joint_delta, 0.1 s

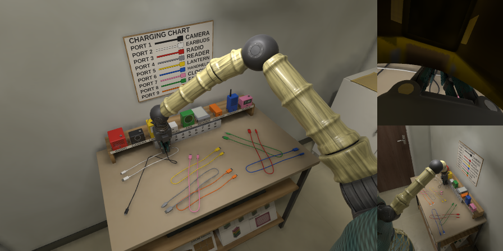R joints 134 36 6 87 -45 -48 63, 794 -541 35, 5 -7 -100, -82 -57 0, 15. Torso joints 479. Base. Camera 477 211 852, 18 -74 -64, -98 -19 -5

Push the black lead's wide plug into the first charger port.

R497502502493501498495485 B500500500
